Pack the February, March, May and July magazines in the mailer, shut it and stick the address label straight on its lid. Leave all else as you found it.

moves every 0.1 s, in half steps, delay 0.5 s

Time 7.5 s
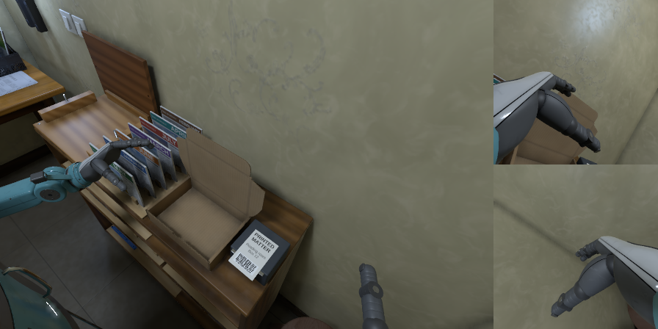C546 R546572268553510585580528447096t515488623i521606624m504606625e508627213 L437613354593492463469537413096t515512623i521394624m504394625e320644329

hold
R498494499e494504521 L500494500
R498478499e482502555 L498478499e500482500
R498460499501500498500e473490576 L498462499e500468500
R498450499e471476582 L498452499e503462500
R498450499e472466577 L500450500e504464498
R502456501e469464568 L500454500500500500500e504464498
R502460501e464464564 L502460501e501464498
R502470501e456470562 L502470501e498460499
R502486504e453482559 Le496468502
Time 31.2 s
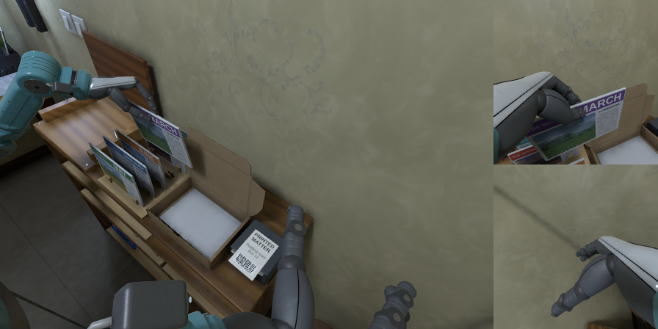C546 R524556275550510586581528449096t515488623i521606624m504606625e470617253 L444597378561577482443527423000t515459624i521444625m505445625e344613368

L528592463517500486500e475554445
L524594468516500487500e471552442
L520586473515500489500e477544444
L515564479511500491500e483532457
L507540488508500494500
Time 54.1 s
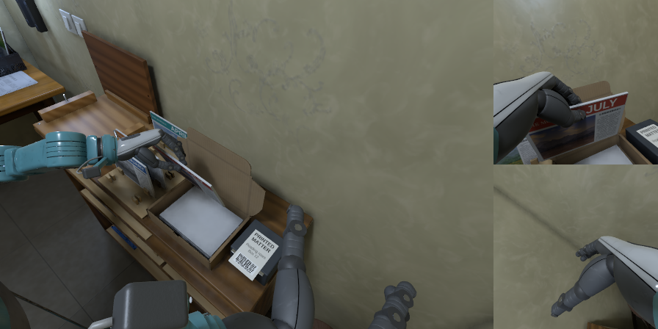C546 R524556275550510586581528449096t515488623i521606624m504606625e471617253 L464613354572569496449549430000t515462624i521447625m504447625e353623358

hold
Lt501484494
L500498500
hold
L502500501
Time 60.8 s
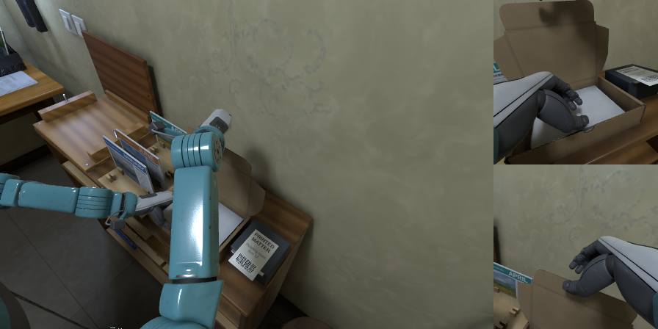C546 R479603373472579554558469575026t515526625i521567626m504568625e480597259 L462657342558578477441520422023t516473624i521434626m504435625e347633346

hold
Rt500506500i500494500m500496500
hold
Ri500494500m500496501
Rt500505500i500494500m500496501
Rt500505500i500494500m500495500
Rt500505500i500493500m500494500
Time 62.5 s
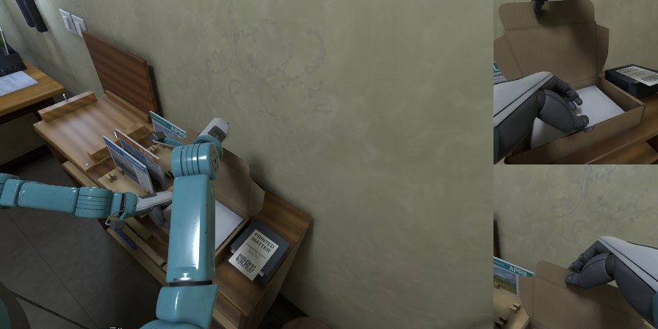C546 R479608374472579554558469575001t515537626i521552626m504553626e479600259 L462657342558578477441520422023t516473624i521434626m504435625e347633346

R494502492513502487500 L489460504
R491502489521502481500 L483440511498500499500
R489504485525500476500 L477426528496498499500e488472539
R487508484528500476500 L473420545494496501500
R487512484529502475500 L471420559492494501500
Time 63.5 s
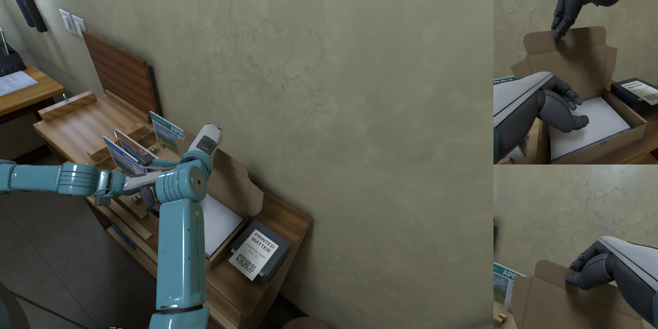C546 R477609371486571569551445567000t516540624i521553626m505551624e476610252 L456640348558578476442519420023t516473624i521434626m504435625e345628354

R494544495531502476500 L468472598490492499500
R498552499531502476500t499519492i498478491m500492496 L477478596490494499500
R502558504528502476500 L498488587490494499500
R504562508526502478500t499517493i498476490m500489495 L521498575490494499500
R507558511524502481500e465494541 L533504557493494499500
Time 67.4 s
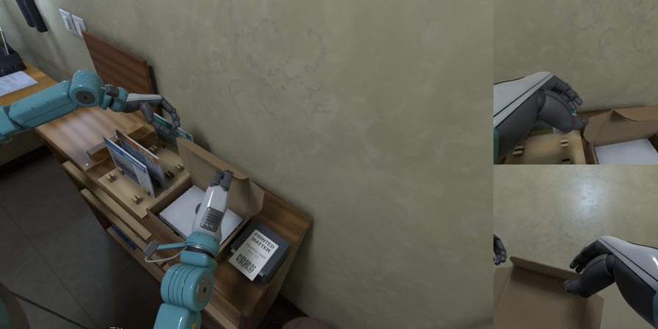C546 R488613340496547588547423543027t514527624i521568625m504568625e469628218 L449618397563571467454500411023t516473624i521434626m504435625e340608372

R561502504476500529500
R560504506474500531500
R553510511474498531500
R547516516476498529500
R537520521478500526500
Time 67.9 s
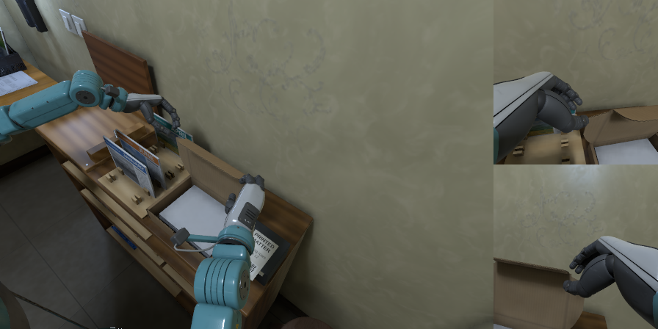C546 R501612337482562577563448557026t514527624i521567625m504568625e483612216 L449618397563571468454500411023t516473624i521434626m504435625e340608372

R527520520481500523500
R516514516487500515500
R508508509494500508500
R503504503496500502500
hold
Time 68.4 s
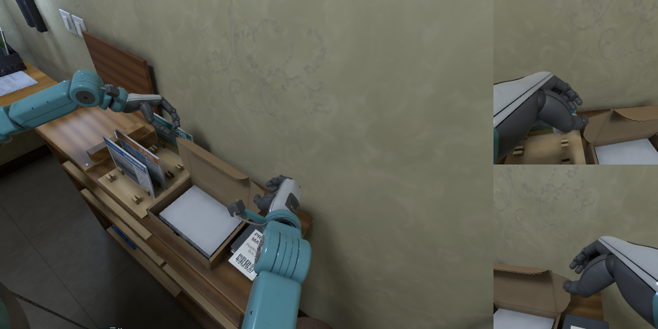C546 R516615339463570561572481566026t514527624i521567625m504568625e491598226 L449618397563571468454500411023t516473624i521434626m504435625e340608372

R500500500
hold
R499502502 L501502498
R492512506 L508510491
R483524511 L516522484501498498500
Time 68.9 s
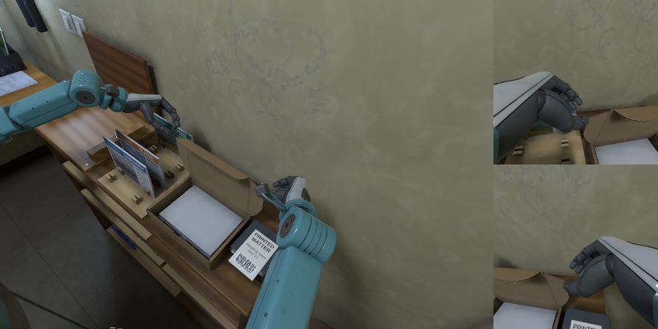C546 R519618342453571553573498568026t514527624i521567625m504568625e490595236 L449618397563571468454500411023t516473624i521434626m504435625e340608372

R475536518503500500500 L525536476503498497500
R471540520 L527540471504500498500
R477530515501500498500 L521530478
R488514508 L512516489501500498500
hold
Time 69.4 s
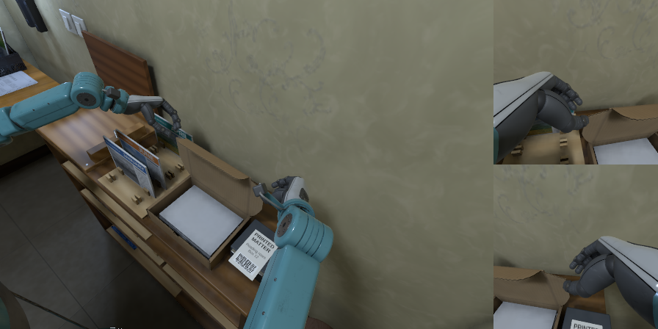C546 R518620343454571553573498568026t514527624i521567625m504568625e490595236 L450619396563571468454500411023t516473624i521434626m504435625e340608371

hold
hold
hold
L498500499
L497498497
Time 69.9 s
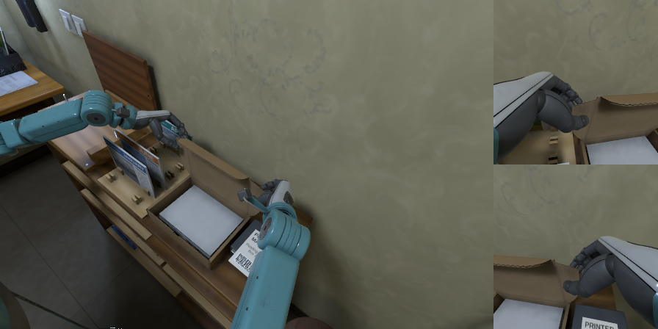C546 R513627346454571554573496568026t514527624i521567625m504568625e488600237 L455627391564570470454503411023t516473624i521434626m504435625e344613368

R503500500
hold
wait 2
Rt501503500i500495500m500496500 Lt499496500i500506500m500505500
hold
Rt501503500i500495500m500496500 Li500506499
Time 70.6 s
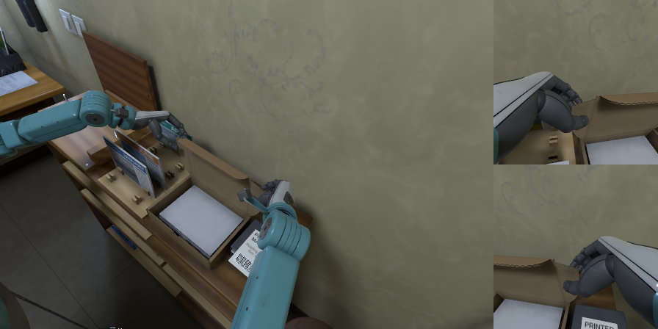C546 R513627346454571554573496568026t514527624i521567625m504568625e488600237 L455626391564570470455503411023t516473624i521434626m504435625e343614368

Rt500503500i500494500m500496500 Lt500496500i500506499m500505500
Rt500503500i500495500m500496500 Li500505500m500505500
Rt500503500i500494500m500496500 Lt500496500m500505500
Rt500503500i500494499m500495500 Lt500496500i500504500m500505500
Rt500503500i500494499m500495500 Lt500496500i500505500m500499500
Rt500503500i500495500m500495500 Lt500496500
Rt500504500i500497500m500495500 Lt500496500i500503500
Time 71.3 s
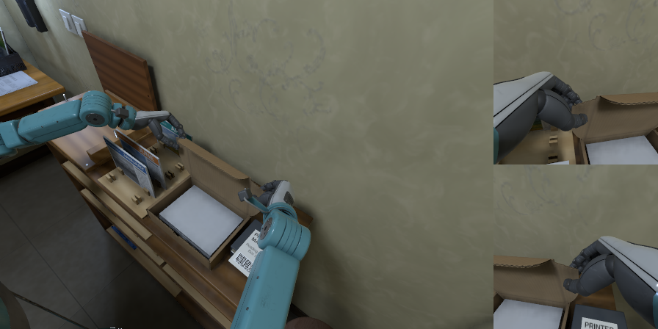C546 R513627346454571554573496568017t515530624i521561626m504563625e488600237 L455626391564570469455503411013t515469624i521442625m504440625e343613368

Ri500501500m500495500 Lt500499500i500502499m500502500
Rt500504501m500496500 Lt501494498i499506498m501504499
Rt499500500i500498500m500499500 Lt501488495i499509496m501506498
Rt500505498i500494498m500498498 Lt502487495i499510496
Rt501511496i500491497m500496497 Lt501486495i499510496m500505498
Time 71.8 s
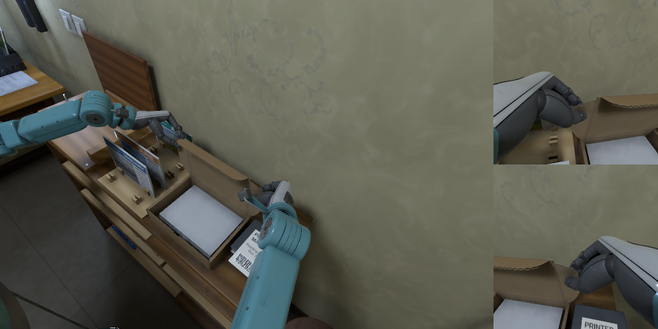C546 R513627346454571554573496568005t515534624i521553625m504556625e488600237 L455626391564570469454503411003t515463624i521448626m504443625e343613368

Rt502514495i499491496m500495497
R498500499500502500500 L498500499500496500500
R497500497500508500500i499491497m501495498 L498500496500492500500
R494500495500518500500 L498500493500484500500
R491500492502528501500 L496502489500474500500
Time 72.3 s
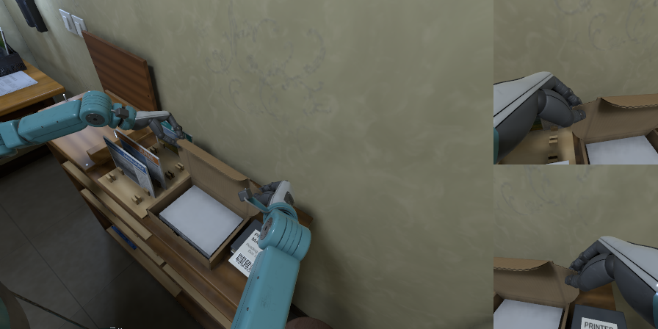C546 R513627346454571554573496568001t515537624i521552626m504553626e488600237 L455627391564570469454503411000t515462624i521449625m505446625e343614368

R486502491502534501500m500494497e501510474 L496502486500466500500
R485502493500536503500 L497502485498462499500
R483500496500538503500 L498502483498460499500t503487495e529526472
R481500497500540500500 L500502482498460499500
R478500498500540500500 L502502478499460502500
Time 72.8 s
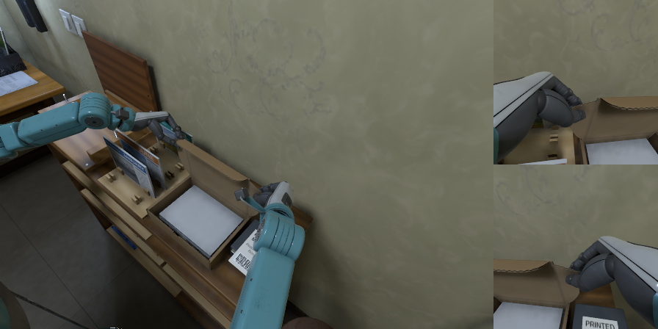C546 R513627346458571557578496563000t515538624i521550625m505553625e488600235 L454627390566570474460503408000t515461624i521450625m504446625e344615366

R477500499499538502500 L504500477499460502500t505488496m500508496
R475500502497538503500t505512496i499493497m500490495 L508500475499462502500
R472500505496538502500 L510502472497462503500
R465502507497536500500 L514502468499464504500
R457504508498532499500t507510497i499491496m501488494e474514546 L519504461500468503500t507491497m501510495e561496468
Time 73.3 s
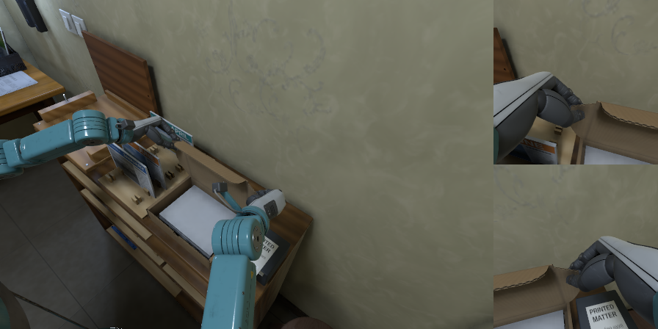C546 R511627344479570568594496533000t514538624i521550625m504555626e486605231 L453627388572570497494503400000t513461623i521450625m504444626e349622359

R454506506501524496500 L517506457504478501500
R452510501506512490500i499487495m501493497 L513510453511488496500t504491497m501506497
R455516494512502486500 L506516453518498494500m500503499
R459522487515496482500t501511496m501499500 L499522452522504490500t500490496i498516494m500500501
R460526482520494480500 L493528455524508486500
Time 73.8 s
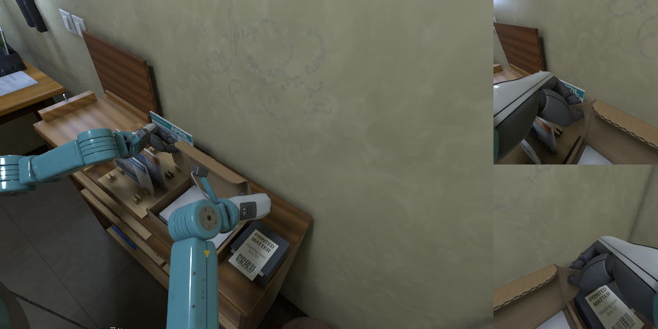C546 R506627343506572569600497495000t513541623i521553626m503555626e479613241 L453627383565572525533503405000t514459623i521447626m503444625e366625349

R461532481522492480500t498511496m500501501 L491534458526510485500t497491497
R466534482522490480500 L490538463527510486500
R467536483519490480500t497510496m500499499e485524459 L490540463526508488500e462518492
R468538486518492479500e483522467 L490542465525508489500t498490496m500502499
R469540487518494479500e476524475 L493544468523506488500
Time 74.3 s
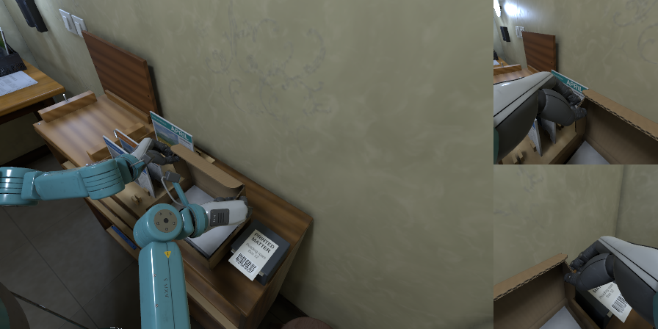C546 R499629340521564574598486484000t519539624i522557627m504549623e476618239 L453628375566564540542513410000t519459623i521441628m504449623e365628344

R472542487517496480500 L493546471522504490500
R476542488514496480500 L492546475522504492500
R483540489511494483500t496509497 L491542482519506495500
R491534489509494486500 L489536491515506494500
R496524492506496490500 L491526495510506498500
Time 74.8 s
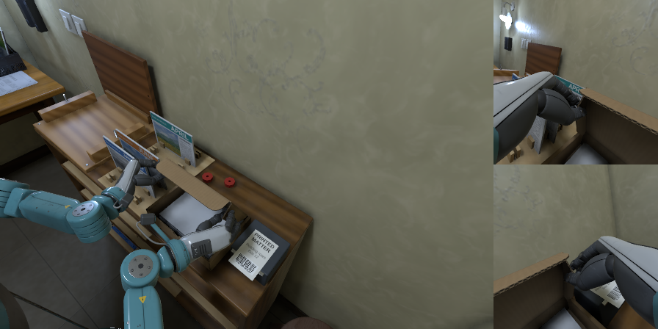C546 R493635333530543585594470482000t519539624i522557627m504549623e471626227 L448634367575542552542530414000t519458623i519440628m504448624e355634342

R497516497502496494500 L496516499506504499500
R499510502t498511496m500499500 L499510502
Lt499490496i501517494
hold
hold
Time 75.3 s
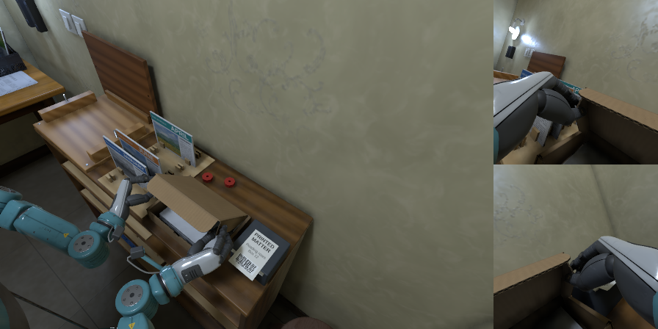C546 R489643327535525590588457478000t518538624i522557627m505549623e466630221 L443643363578524558545542421000t519458623i519441628m504449624e350637338

hold
R497504503t499506498i499492497
R496504502t500501500i500499500
Rt500499500i500501500m500501500
R496504499t500498500i500501500m500502500
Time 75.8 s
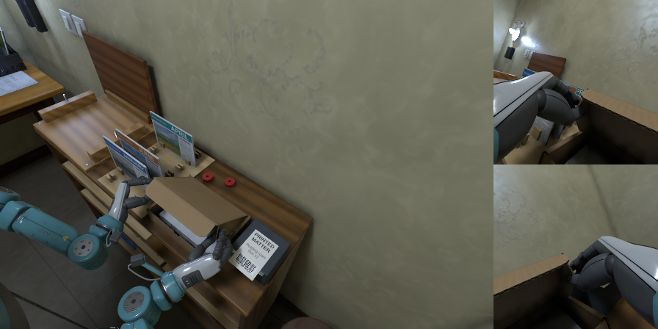C546 R490644326534522591587455478000t518538624i522555627m505548623e466630220 L442644363579522558545544422000t519459623i522442627m504449624e348637338

R492504494t500497500i500504500m500502500 Lt498488495
R489504485t500497500i500503500m500503500
R486500473494496501500t499492500i499506497m500511501
R491498461490492499500t498487500i500515497m500513501
R508494460484484500500t498483500i500521494m500517501e536462444
R522488464479478500500i499515498m500515501e550444440 Lt499488496i497516494
R530482473476474501500t499494500i499505501m500512501e553434443
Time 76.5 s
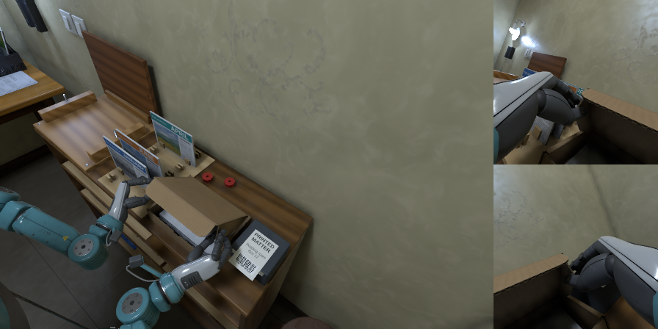C546 R489644325534522591587455478003t518536624i522558628m504550624e465631219 L442644363579522557545543422000t520459623i523443627m504450624e348637338

R528476485475472502500
R526464501473472501500i500498501
R523458514473472501500
R513454522473470501500
R504450527472470503500
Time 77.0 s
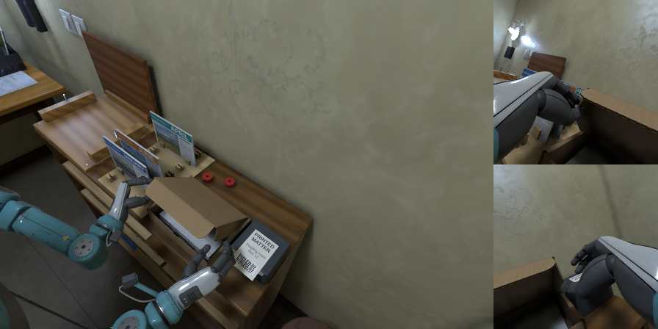C546 R488643317524533591589454493039t516519624i522577623m504569625e472623207 L442644363579522557545543422000t520459623i523443627m504450624e349637338

R485448534473472504500
R464452543475472502500e538438542 L503504500
R446466552473470501500
R440482559472472503500
R435498565472472503500
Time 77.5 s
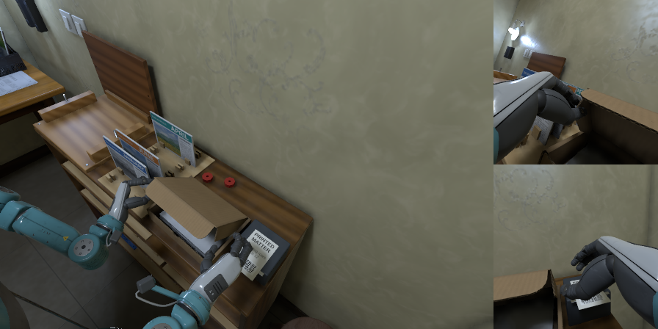C546 R493635317500555584586458528043t515518624i521576625m504575626e484606200 L442644363579522557544544422000t520459623i521443627m504450624e349637338

R432512566473472501500e511464596
R436518558476474501500
R443522549480478502500
R457524527486486501500
R471524507492492501500
